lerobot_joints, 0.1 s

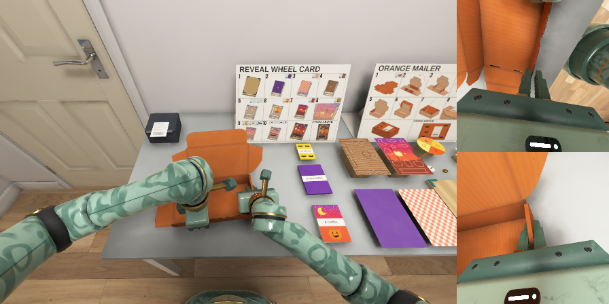R joints 15 19 -51 111 6 -81 75, 452 -74 23, 72 9 -68, 12 -99 0, 6. L joints 46 24 -67 121 98 -137 49, 337 73 77, 2 -1 -100, -99 -13 -2, 9. Torso joints 311. Base. Head 0 51. Camera 152 0 591, 63 0 -78, 0 -100 0
{"right_j1.pos": 15.4, "right_j2.pos": 19.2, "right_j3.pos": -51.1, "right_j4.pos": 111.0, "right_j5.pos": 5.7, "right_j6.pos": -81.3, "right_j7.pos": 74.6, "right_grip.pos": 6, "left_j1.pos": 46.3, "left_j2.pos": 24.5, "left_j3.pos": -67.5, "left_j4.pos": 120.8, "left_j5.pos": 97.9, "left_j6.pos": -136.9, "left_j7.pos": 48.7, "left_grip.pos": 8, "t1.pos": 310.9, "forward.pos": 0.0, "left.pos": 0.0, "turn_left.pos": 0.0, "pan.pos": 0.1, "tilt.pos": 50.9}

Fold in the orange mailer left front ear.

{"right_j1.pos": 15.3, "right_j2.pos": 19.7, "right_j3.pos": -51.7, "right_j4.pos": 110.1, "right_j5.pos": 3.6, "right_j6.pos": -79.1, "right_j7.pos": 75.3, "right_grip.pos": 4, "left_j1.pos": 45.0, "left_j2.pos": 27.9, "left_j3.pos": -66.3, "left_j4.pos": 123.6, "left_j5.pos": 98.0, "left_j6.pos": -135.1, "left_j7.pos": 56.2, "left_grip.pos": 9, "t1.pos": 311.2, "forward.pos": 0.1, "left.pos": -0.2, "turn_left.pos": 0.0, "pan.pos": 0.1, "tilt.pos": 50.9}
